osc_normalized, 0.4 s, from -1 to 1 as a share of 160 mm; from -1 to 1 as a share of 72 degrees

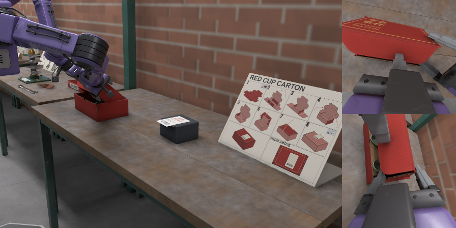R 506 -49 141, 57 63 -52, 68 -1 74, 82. L 463 34 156, 64 -1 -77, -2 -100 0, 0. Base. Camera -185 -1387 509, 60 74 -31, 78 -63 2

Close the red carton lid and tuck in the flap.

[0.006, -0.038, 0.014, -0.154, 0.005, 0.149, -0.74, 0.000, 0.000, 0.000, 0.000, 0.000, 0.000, 1.00, 0.000, 0.000, 0.000]
